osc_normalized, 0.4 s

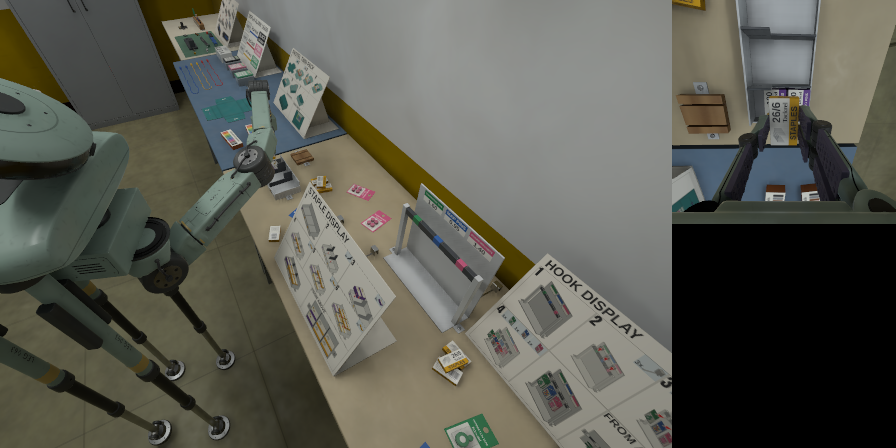R 481 597 105, -4 0 -100, -93 -35 4, 35. Base. Camera 621 -539 847, 8 68 -73, 99 -13 -2

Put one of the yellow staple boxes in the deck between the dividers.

[-0.060, 0.026, -0.106, -0.030, 0.026, -0.013, 1.00, 0.000, 0.000, 0.000]
